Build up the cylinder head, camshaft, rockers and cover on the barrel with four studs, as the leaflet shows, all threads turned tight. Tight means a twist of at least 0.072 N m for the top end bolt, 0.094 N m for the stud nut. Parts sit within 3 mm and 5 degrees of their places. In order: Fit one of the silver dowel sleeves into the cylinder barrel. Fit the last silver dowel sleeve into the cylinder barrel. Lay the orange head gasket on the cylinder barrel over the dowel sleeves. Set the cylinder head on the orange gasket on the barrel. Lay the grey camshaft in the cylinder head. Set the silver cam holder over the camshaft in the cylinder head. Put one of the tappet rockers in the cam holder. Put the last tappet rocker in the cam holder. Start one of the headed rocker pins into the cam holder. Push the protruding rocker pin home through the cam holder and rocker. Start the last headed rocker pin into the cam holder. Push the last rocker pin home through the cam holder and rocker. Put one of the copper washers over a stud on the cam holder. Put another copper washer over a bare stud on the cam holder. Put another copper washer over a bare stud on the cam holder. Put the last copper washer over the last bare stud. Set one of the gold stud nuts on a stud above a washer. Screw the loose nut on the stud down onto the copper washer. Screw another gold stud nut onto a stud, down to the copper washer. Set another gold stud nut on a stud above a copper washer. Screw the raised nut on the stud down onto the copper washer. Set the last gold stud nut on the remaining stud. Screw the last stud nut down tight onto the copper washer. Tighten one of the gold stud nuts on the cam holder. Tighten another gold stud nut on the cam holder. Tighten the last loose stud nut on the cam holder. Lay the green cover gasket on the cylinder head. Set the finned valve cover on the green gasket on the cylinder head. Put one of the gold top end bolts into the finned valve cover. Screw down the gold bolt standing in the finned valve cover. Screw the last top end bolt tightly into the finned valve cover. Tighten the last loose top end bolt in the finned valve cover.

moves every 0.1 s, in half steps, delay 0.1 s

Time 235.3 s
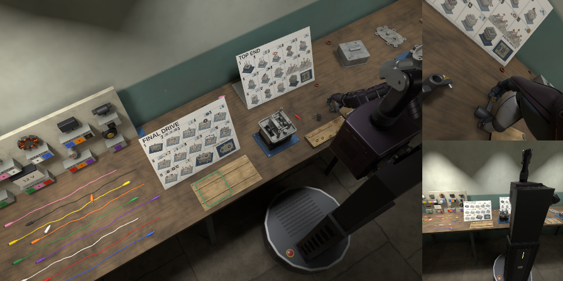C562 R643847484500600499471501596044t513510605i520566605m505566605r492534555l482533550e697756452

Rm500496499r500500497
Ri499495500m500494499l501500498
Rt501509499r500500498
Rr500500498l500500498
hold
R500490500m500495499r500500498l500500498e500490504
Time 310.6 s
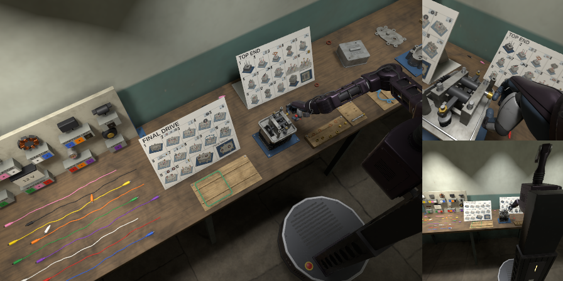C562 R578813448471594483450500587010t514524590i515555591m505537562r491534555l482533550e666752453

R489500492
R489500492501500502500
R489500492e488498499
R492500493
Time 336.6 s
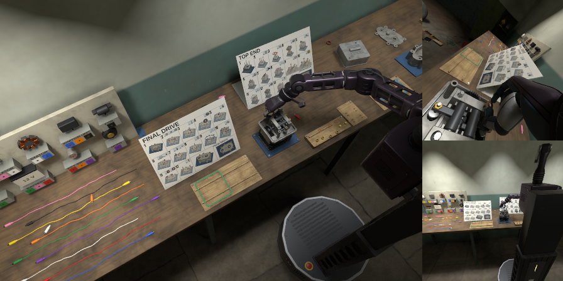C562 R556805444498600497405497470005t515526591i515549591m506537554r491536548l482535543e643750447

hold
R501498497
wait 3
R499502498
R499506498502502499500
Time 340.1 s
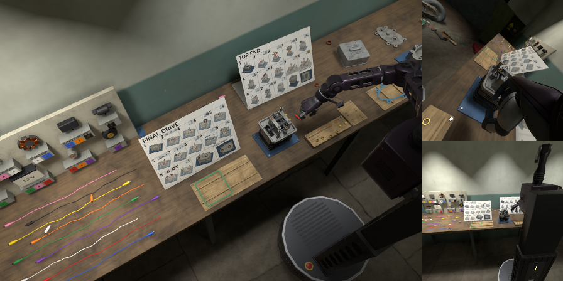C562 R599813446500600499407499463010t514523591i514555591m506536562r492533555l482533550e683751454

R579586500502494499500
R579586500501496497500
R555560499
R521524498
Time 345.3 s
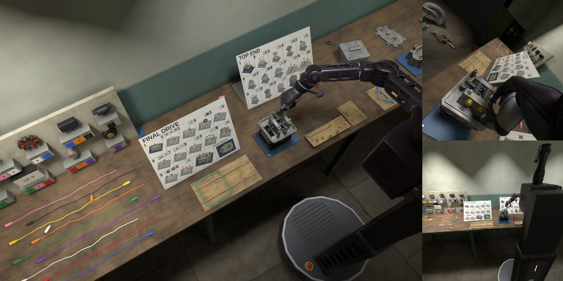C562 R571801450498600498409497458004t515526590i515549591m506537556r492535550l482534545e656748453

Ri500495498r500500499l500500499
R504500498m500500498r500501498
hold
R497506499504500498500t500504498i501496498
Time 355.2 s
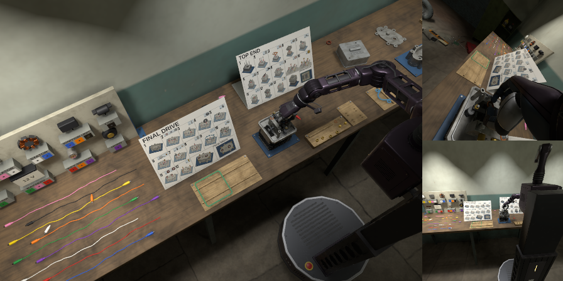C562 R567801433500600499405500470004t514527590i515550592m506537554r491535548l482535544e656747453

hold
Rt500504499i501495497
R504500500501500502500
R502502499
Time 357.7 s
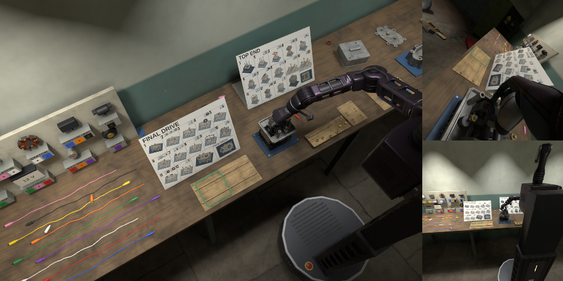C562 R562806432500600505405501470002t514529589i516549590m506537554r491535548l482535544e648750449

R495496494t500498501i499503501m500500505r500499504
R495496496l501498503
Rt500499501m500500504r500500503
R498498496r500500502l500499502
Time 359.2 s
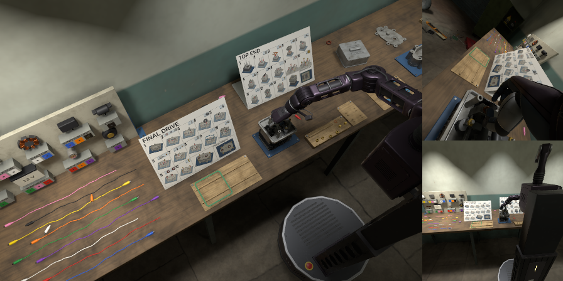C562 R561806432499600505405501470008t514525590i515553591m505537561r492534554l482533549e647750449

R491504496
R490504494t501502500
R490504494
R490506494t501504499
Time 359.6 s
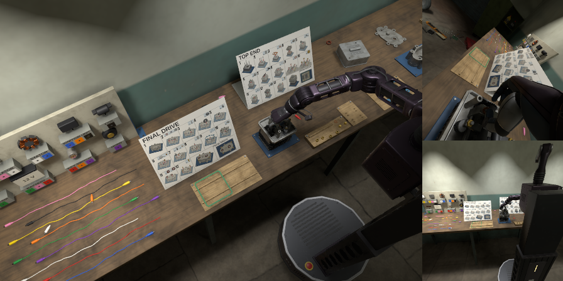C562 R561806432500600506405501470009t514523591i515553591m505537561r492534554l482533549e646750448

R488506495
hold
R490506494t501506498
Rt501507498
hold
Rt501509497
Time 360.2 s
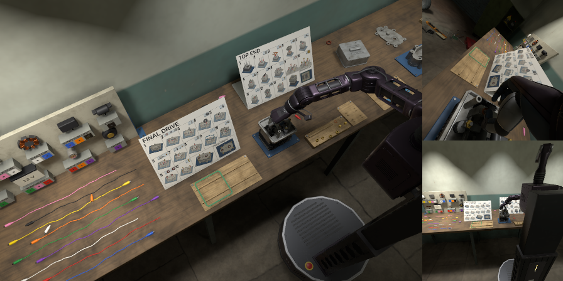C562 R560805432500600506405501470010t515522591i515553591m505537561r492534554l482533549e646750448

hold
Rt501510497
R498504496t501511496
R504502498
R502498499t501511496
Rt500505498
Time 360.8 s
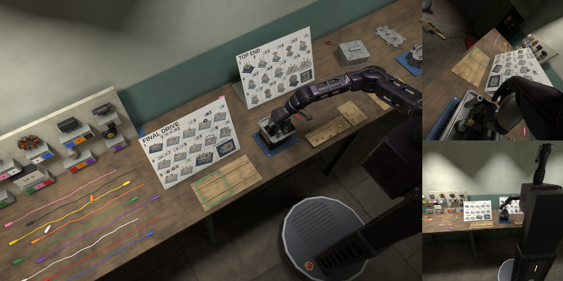C562 R561806432500600505405501470003t515530589i515553591m505537561r492534554l482533549e647750449

R499498498t499496502i500501500m500500501r500499501
R498498496t499493503
R497498495m500500501
R495500496m500500501
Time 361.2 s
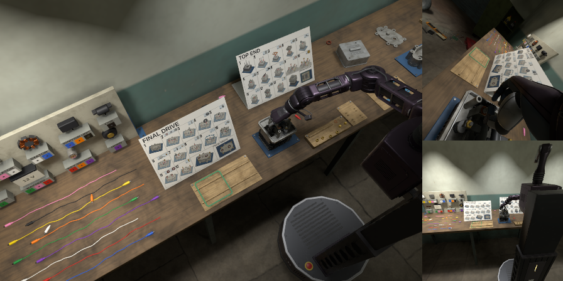C562 R560805432499600505405501470005t514528590i515554591m505537562r492533555l482533549e647750449

R494500496l500500501
R495500496
hold
R498500496
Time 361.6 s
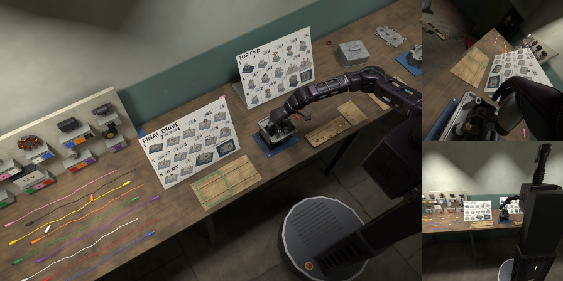C562 R560805431500600505405501470007t514526590i515554591m505536562r492533555l482533550e646750448

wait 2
R513478503t500498500i499502500
R531460509500502500500
R567472522500506500500i500501500e567476531
R599494535498510501500
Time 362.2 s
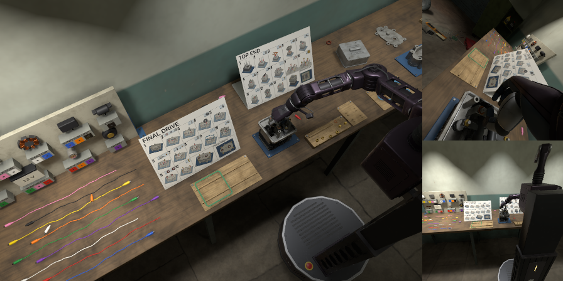C562 R562801432499600505404501470009t514525590i514555591m505537562r492533555l482533550e649748450

R614512538497510499500
R613526537497510499500
R606540536497510499500
R602550533497510499500
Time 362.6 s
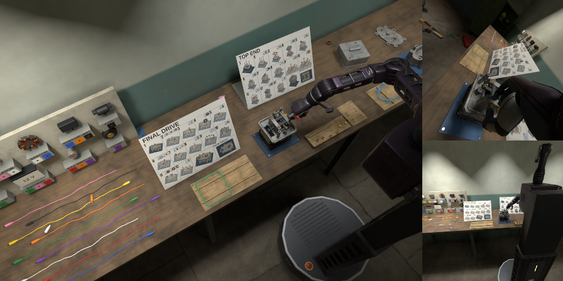C562 R586803441499600504402500478010t514524590i515555591m505537562r492533555l482533550e673747455

R600558534497510499500e594510486
R599562535497510499500e586504483
R599562535499510498500
R597562531499508498500
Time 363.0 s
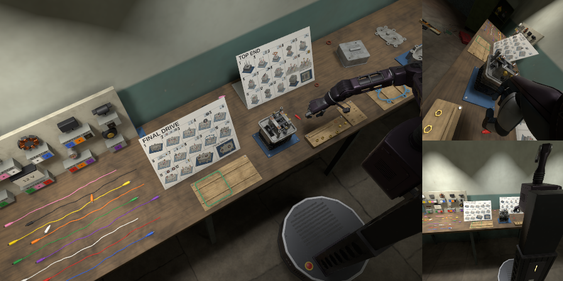C562 R608815448499600502401500485010t514524590i515555591m505537562r492533555l482533550e693749452

R595564532498508501500
R596564534498510501500
R599562535499510498500
R592558531499508498500
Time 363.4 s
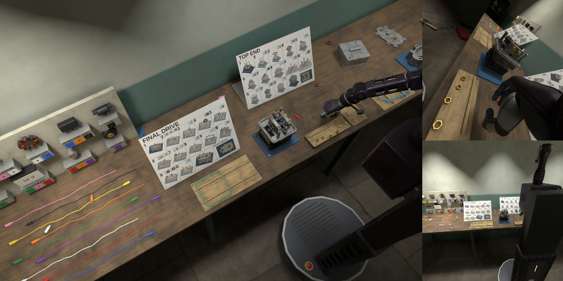C562 R629829456499600501400499492010t514524590i515555591m505537562r492533555l482533550e707751447

R555536519500506500500
R517512507
hold
hold
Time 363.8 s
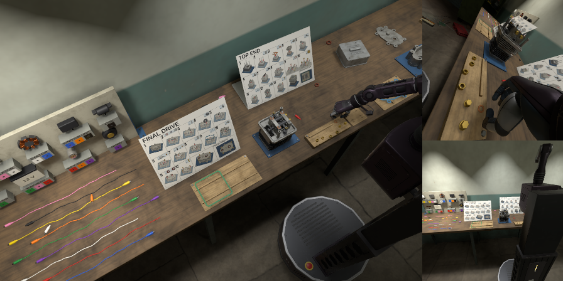C562 R642837461499600500400499497010t514524590i515555591m505537562r492533555l482533550e713752443

hold
hold
R497520495
R496540493499498498500
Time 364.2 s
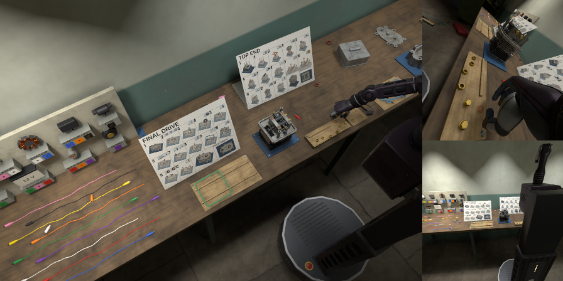C562 R642838461499600500400500497010t514524590i515555591m505537562r492533555l482533550e713752443

R497536495
R498522496
R499514498
R499512498
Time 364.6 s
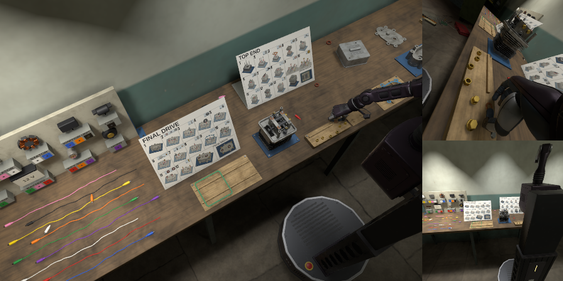C562 R642845460500600500400500496010t514524590i515555591m505537562r492533555l482533550e710757443

R499508498
R499502498
hold
hold
hold
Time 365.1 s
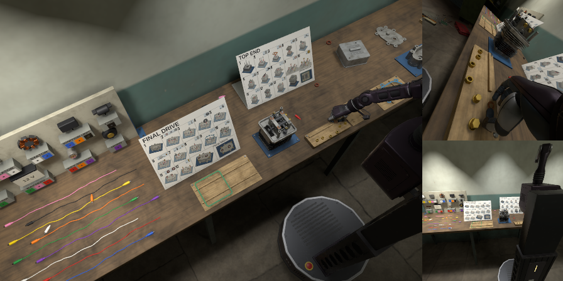C562 R642846460500600500400500496010t514524590i515555591m505537562r492533555l482533550e710758442

Rt500505500i500496501
hold
R500500500i500496500
Ri500495500
Rt500497500i500499500
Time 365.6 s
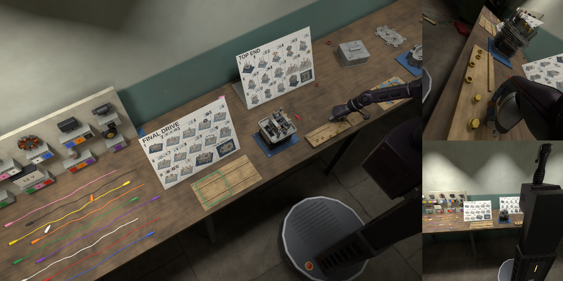C562 R642846460500600500400500496004t514528591i515552591m505537562r492533555l482533550e710758442

Rt501500499i501497499m500500499r500501499l501500499
Rt501503498i501496498m500500497r500500497l501500498
hold
Rm500500497r500500498l500500498
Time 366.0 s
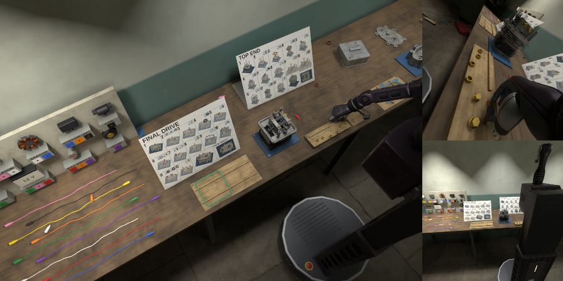C562 R642846460500600500400500496004t515527590i516550591m505537560r492534553l482533549e710758442

Ri500496499m500500497r500500498l500500498
Rr500500498
Rm500500497r500500498l500500498
R497498499
R494480496e502482508
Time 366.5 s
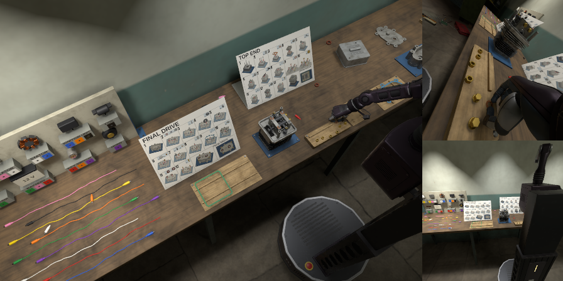C562 R642846460500600500400500496004t515527590i515549591m505537557r492533551l482533546e710758442

R486456494t500505498i501496498m500501498r500501499l500501498e505466513
R473430491t500504499m500501499e506454517
R461412486t500503499i500497499l500501499
R458402483m500500502r500501500l500500501
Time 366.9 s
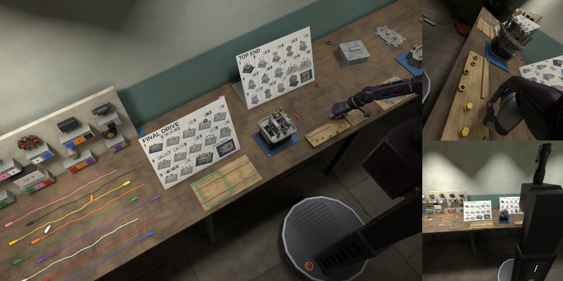C562 R639837459500600500400500496004t514527590i515549591m505537554r492534549l482534544e710752445

R455402483r500501501
R453404483
R452406484499500503500
R443414480
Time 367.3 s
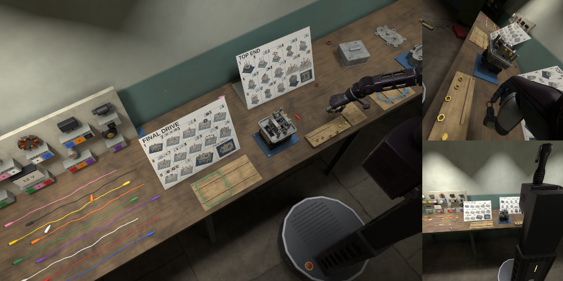C562 R630816456500600500400500496004t514527591i515549592m505537556r492535550l482534545e711744447

R429426476m500500501e456480525
R416446471e439488529
R403464469e422502528
R400482466499500503500e413514522
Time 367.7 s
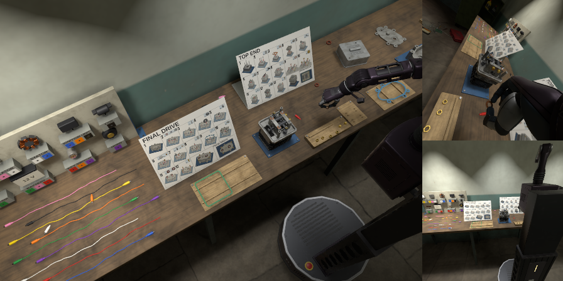C562 R615800452499600500400499496004t514527591i515549592m505537557r492535550l482534545e702739452

R398494467e407518516
R400504466501502502500e403522509
R400510466502502504500e403520503
R402520467i501496498e405524495
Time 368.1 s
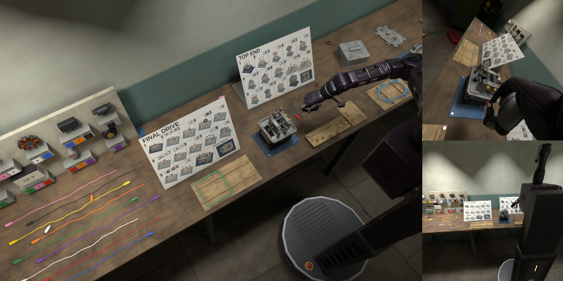C562 R593798445498600500400498496004t514527591i515549592m505537557r492535550l482534545e681743456

R410526470t501504498
R445520481m500500499r500500499
R482508491t501505498i501495498l501500499
Ri501496498m500500498
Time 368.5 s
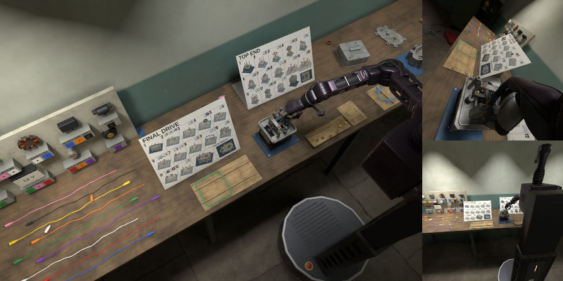C562 R575803439497600500400497497004t515527591i515549592m505537557r492535550l482534545e664748454

Rt500504499i500496498m500500499
hold
Rm500500501l500500501
R499504498496500502500t500503498i501497498r500500501
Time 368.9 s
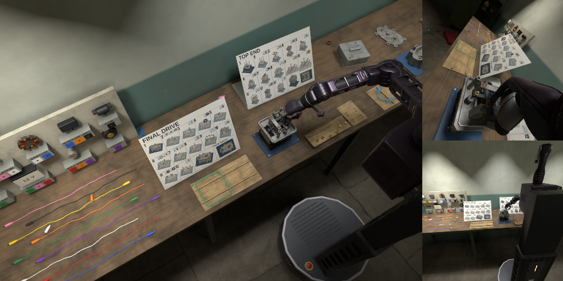C562 R575803439497600500400497497004t514527591i515549592m505537555r492535549l482534544e664748454

R499512503492498502500
R500512504492498502500m500500501
R498506501496500500500
hold
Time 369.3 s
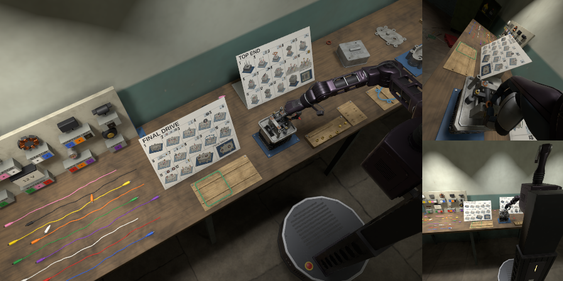C562 R575805440496600495400496496004t514527591i516549591m505537556r492535550l482534545e664749454

R498498496
hold
hold
hold
hold
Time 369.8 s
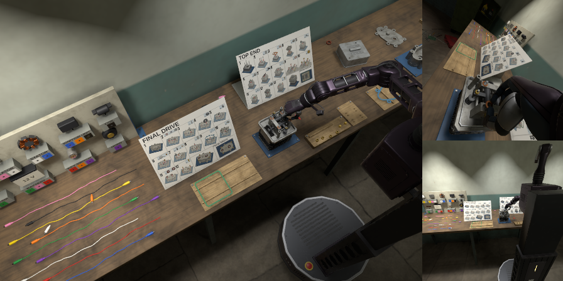C562 R575805440496600495400496496004t514527591i516549591m505537557r492535550l482534545e664749454

R501500497
R500502496500502500500
R500504496
R498506496
R499508498
R499506498
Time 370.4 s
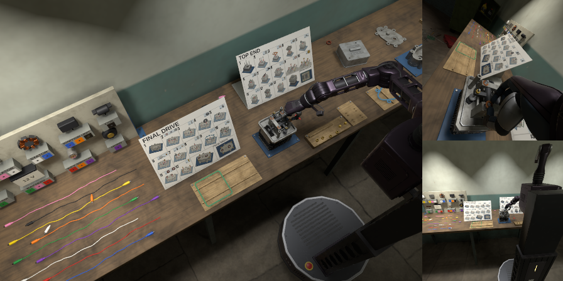C562 R575806440496600495400496497004t514527590i516549591m505537557r492535550l482534545e664750454

hold
hold
Rt500502499i500498499
Rt500501500i500499500
Rt500499500i500501500
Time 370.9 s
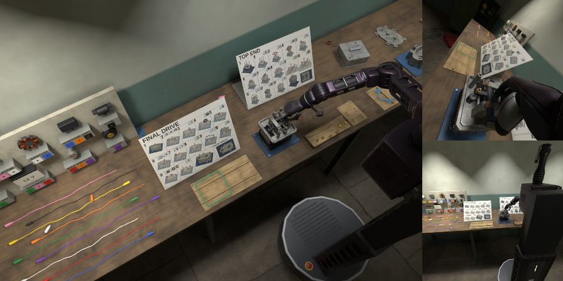C562 R575807440496600495400496497004t514527590i516549591m505537557r492535550l482534545e664750454

Rt500496500i500503500
Rt500495500i500505500
Rt500497500i499505500m500500502r500500502l500500501
Rm500499504r500498503l500499503
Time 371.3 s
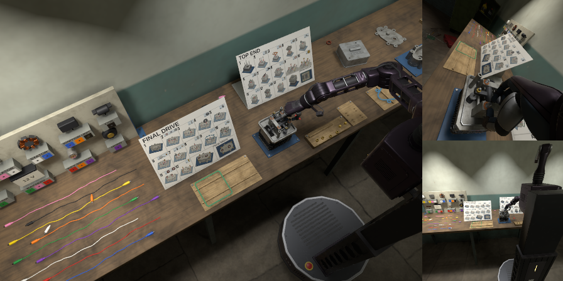C562 R575807440496600495400496497008t514524590i516552592m505537557r492535550l482534545e664750454

Rm500500504r500499504l500499503
Rm500500503r500499503
Rm500500502l500500501
R498498496l500500501
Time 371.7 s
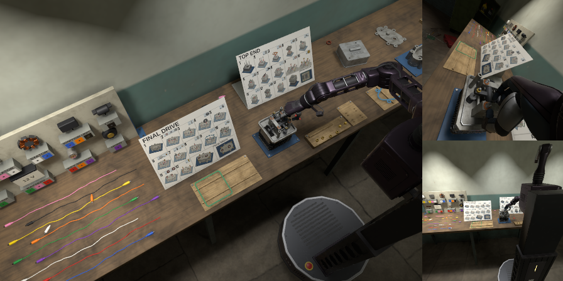C562 R575807440496600495400496497011t514523590i515555592m505537561r492534554l482533549e664750454

R498486496m500500501r500500501
R498474496l500500501
R499468498
R499468498
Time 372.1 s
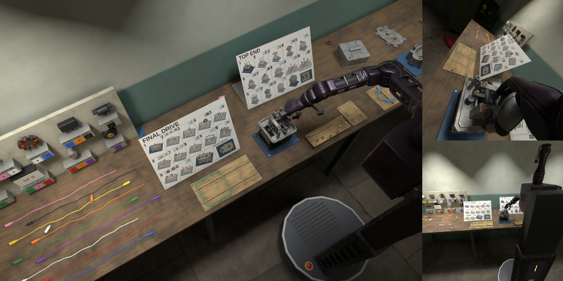C562 R575803440496600495400496497011t514523590i515555592m505536562r492534555l482533550e665749454

R501480497
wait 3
Rt500500501i499501502
R498500496t500495507i498508508
Rt500483513i498520513
